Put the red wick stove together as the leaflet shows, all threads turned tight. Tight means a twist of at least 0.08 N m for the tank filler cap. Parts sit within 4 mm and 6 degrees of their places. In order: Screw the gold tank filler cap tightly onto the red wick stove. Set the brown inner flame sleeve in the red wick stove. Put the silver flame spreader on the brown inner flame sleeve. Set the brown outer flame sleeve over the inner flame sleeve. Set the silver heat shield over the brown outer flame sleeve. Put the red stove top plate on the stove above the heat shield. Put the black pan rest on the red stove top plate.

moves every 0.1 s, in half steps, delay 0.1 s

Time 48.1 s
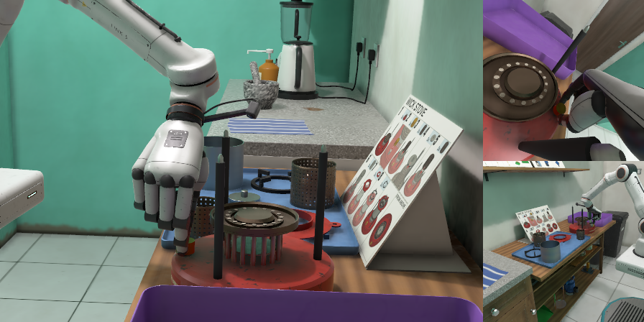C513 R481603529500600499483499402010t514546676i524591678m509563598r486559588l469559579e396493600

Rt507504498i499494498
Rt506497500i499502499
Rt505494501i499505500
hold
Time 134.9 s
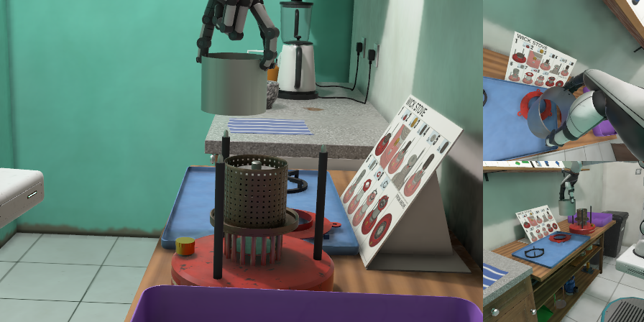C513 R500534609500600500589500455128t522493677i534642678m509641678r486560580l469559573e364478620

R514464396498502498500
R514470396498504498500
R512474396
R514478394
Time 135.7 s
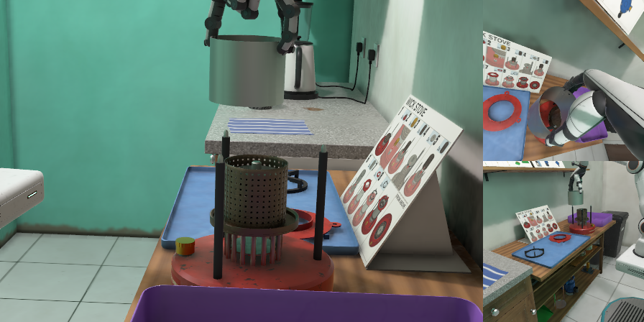C513 R506522562499600500588501452128t522493677i534642678m509641678r486560580l469559573e380483609

R516488394500504498500
R514500398
R511520405
R509542423498502498500
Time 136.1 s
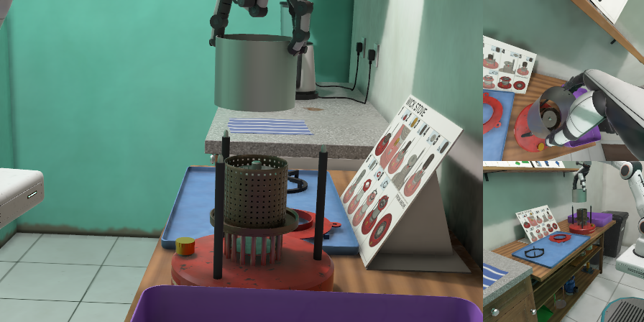C513 R509521540500600501587501451128t522493677i534642678m509641678r486560580l469559573e392491597

R505558450
R502558479
R499546494
R498528502
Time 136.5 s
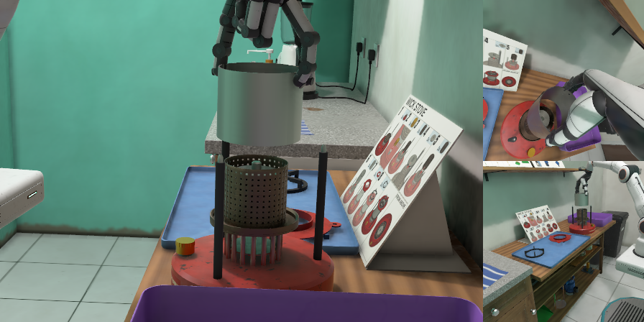C513 R510533527499600500587501450128t522493677i534642678m509641678r486560580l469559573e394495592

R497514505
R498506502
R498500502
Rt501531503i498482503r500501499
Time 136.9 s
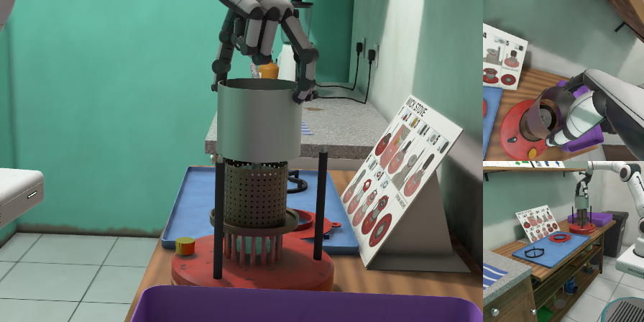C513 R510538527500600500587500450128t522493677i534642678m509641678r486560580l469559573e393493593

hold
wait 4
R497496505
hold
hold
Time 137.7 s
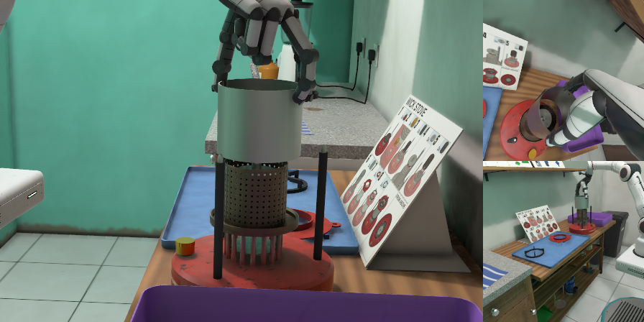C513 R511538527500600500587500450128t522493677i533642678m509641678r486561580l469559573e392493593

hold
R494514501
R492530501
R492546501
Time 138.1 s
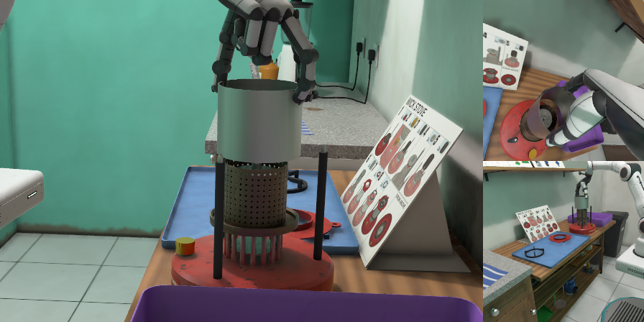C513 R510539528500600499587500450128t522493677i533642678m509641678r486561580l469559573e392492594

R496552501
R498556500
R498552500
R496546503
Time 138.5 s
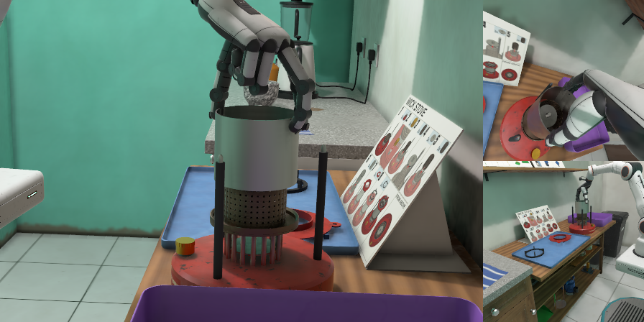C513 R510551527500600500587500450128t522493677i533642678m509641678r486561580l469559573e390491595

R496538503
R498526502
R498518500
R498512500
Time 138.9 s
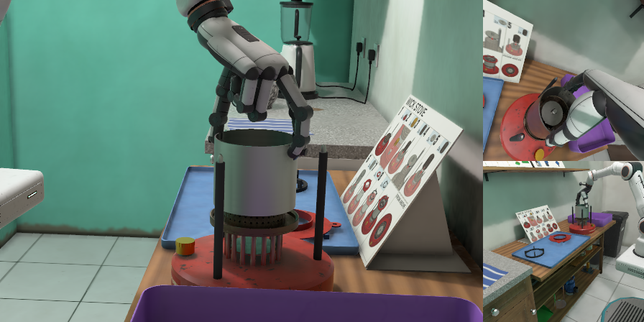C513 R510560528500600500587500450128t522493677i533642678m509641678r486561580l469559573e390491595

hold
hold
R498498502
hold
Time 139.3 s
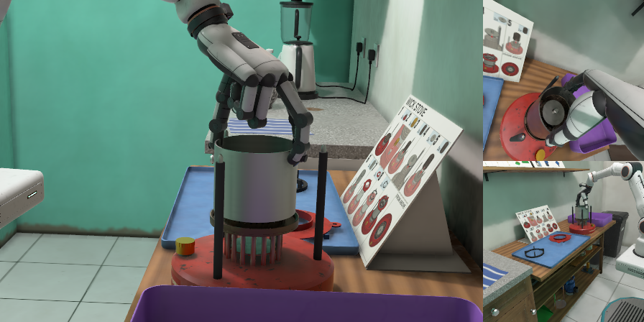C513 R510562528500600500587500450128t522493677i533642678m509641678r486561580l469559573e390491595

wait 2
R496498501
R496500501
R498504500
R498506500
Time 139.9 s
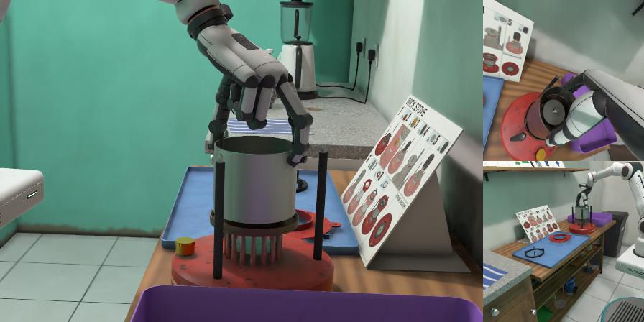C513 R510562528500600500587500450128t522493677i533642678m509641678r486561580l469559573e390491595

R498508500
R498508500
R498508502
R498508502
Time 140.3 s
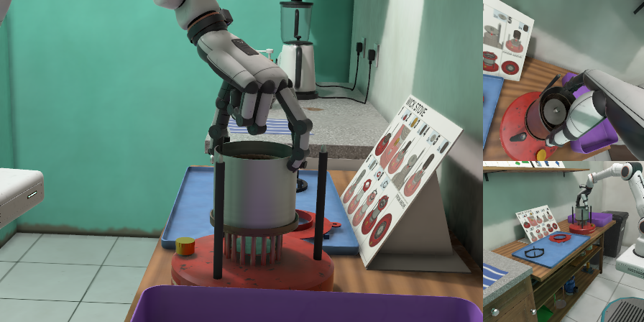C513 R510564527500600500587500450128t522493677i533642678m509641678r486561580l469559573e390491594

R498508500
R498508500t500531503i499482503
R498496500
hold
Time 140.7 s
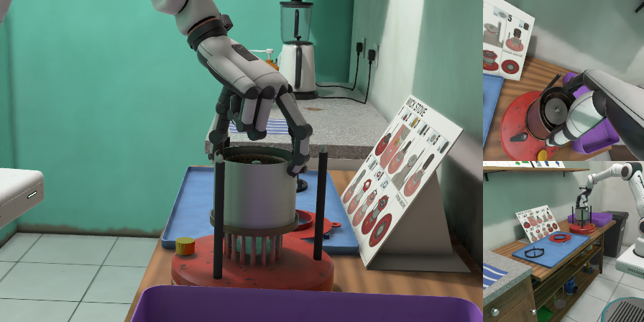C513 R510566527500600499587499450128t522492677i533642678m509641678r486561580l469559573e391491594

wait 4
Rt500529503i499483503m500484501
Rt500514502i499492502m500492501
Rt500499500i500501500m500501500
hold
Rt500499500i500501500m500502500
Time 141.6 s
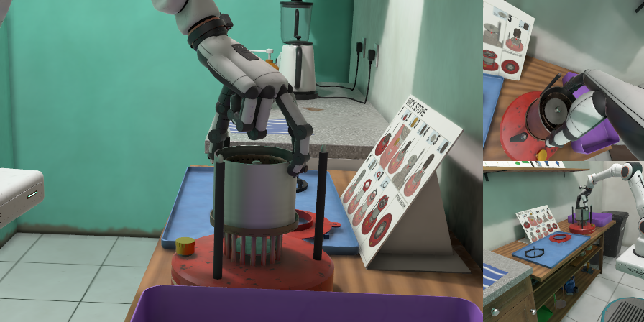C513 R510566527500600499587499450131t522490676i534643678m509642678r486561580l469559573e391492594

R496496503t500499500m500502500
R496492501t500498500i499498501m500503500
R498472500t500495499i499501500m500506500r500500504l500500503
R497452507i500503500r500499506l500499505
R493448538i500505499r500497510l500498504
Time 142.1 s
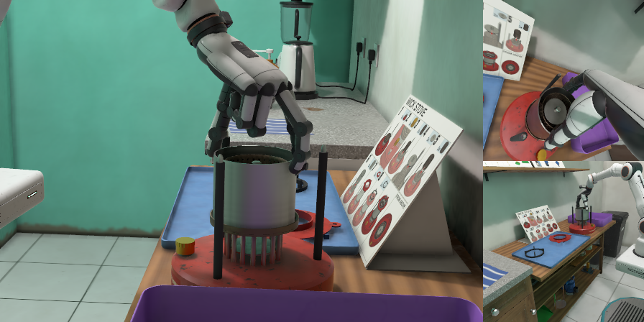C513 R510564527500600500587500450137t522486676i533644678m509646678r486561581l469559573e390491595

R487460573500498500500r500498506l501497507
R483472597
R482480605r500500503l500500504
R485490610500496502500l500500502
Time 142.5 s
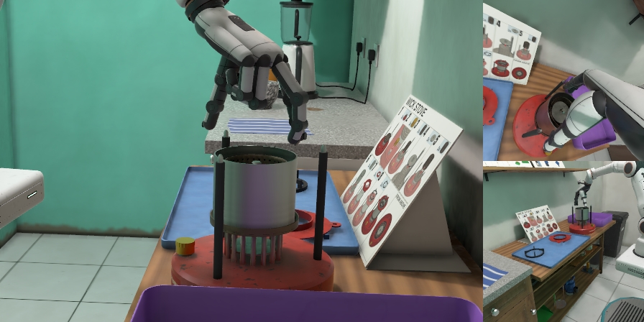C513 R508555541501600499587499451137t522484675i533649677m509649678r486558589l469556582e384486602

R489502610r500500503l501500502
R499518606500496502500r500499502
R508534600l501499501
R518552588502496502500
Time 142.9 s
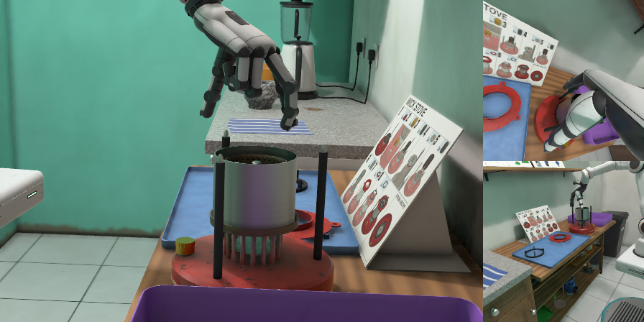C513 R506555564501600499588498453137t522484675i533649677m509649678r486558593l470556584e377482611

R524566579
R532578567502496500500
R535580561
R535582557
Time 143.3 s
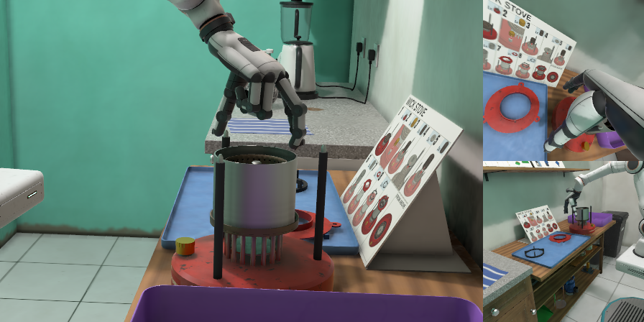C513 R512569582500600499589499455137t522484675i533649677m509649678r486557594l470555585e381483614

R536580554502496498500
R536582554
R533576551500498498500
R528568546500498498500
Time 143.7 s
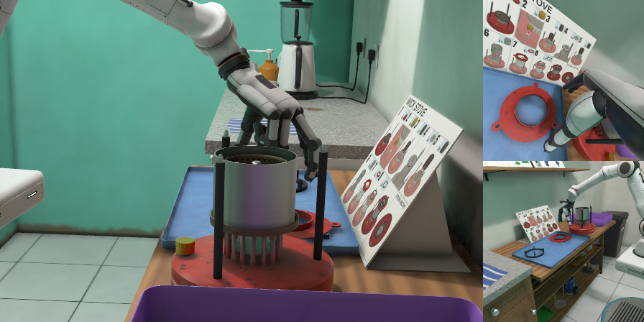C513 R521588594500600500590500457137t522484675i533649677m509649678r486557594l470555585e392488615

R525560536
R514548520
R505538507
R500520500
